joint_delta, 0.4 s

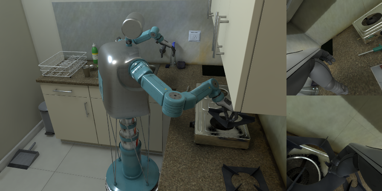R joints 40 83 -41 115 42 -77 89, 455 -492 1029, 12 2 -99, 62 -78 6, 0, tips 15 40 125, 22 51 126, 5 53 124. L joints 49 69 -26 126 66 -86 36, 442 318 1121, 0 1 -100, -99 14 0, 80, tips 15 1 125, 21 -94 125, 4 -94 125. Torso joints 367. Base. Camera -265 -1302 1762, 25 83 -50, 95 -31 -4

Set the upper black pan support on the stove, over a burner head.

R612355457466486475352500t505532483i497476488m500493497 L499501501500501501500500t500500500i500501500m500500500 B500500500
